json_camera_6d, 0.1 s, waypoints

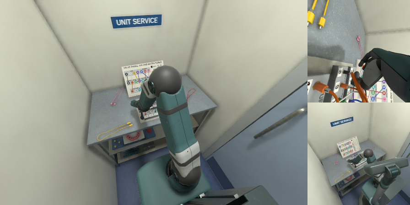R -127 21 869, 21 8 97, -93 -29 22, 11, tips 18 29 106, 17 66 108, 6 43 77. Base. Head -19 47. Camera 740, 0 -68 -73
{"arm": {"position": [-0.127, 0.021, 0.869], "rotation": [-0.305, 0.952, -0.014, -0.929, -0.294, 0.224], "gripper": 0.011, "thumb": [0.018, 0.029, 0.106], "index": [0.017, 0.066, 0.108], "middle": [0.006, 0.043, 0.077]}, "base": [0.000, 0.000, 0.000], "head": [-0.327, 0.820]}

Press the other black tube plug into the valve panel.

{"arm": {"position": [-0.126, -0.018, 0.825], "rotation": [-0.346, 0.938, -0.013, -0.910, -0.332, 0.247], "gripper": 0.011, "thumb": [0.018, 0.028, 0.106], "index": [0.017, 0.066, 0.108], "middle": [0.006, 0.044, 0.076]}, "base": [0.000, 0.000, 0.000], "head": [-0.322, 0.820]}
